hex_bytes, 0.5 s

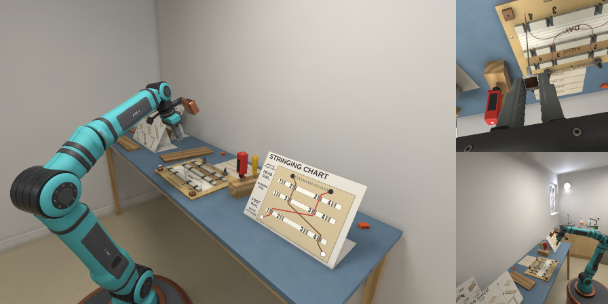R -218 354 1102, 30 92 24, -64 0 77, 17. Base. Camera 662, 1 36 93, 100 -2 0

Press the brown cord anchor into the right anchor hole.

8618177F7800800800FFF800800800
